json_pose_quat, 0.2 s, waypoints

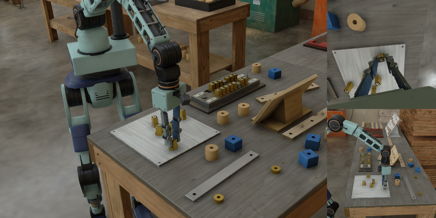R 638 132 41, 0 0 -100, 52 -86 1, 27. Base. Camera 1637 -174 704, -85 24 -47, 31 95 -7
{"arm": {"position": [0.638, 0.132, 0.041], "rotation": [0.003, 0.963, 0.268, 0.001], "gripper": 0.027}, "base": [0.000, 0.000, 0.000]}

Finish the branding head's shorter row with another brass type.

{"arm": {"position": [0.638, 0.132, 0.042], "gripper": 0.013}}
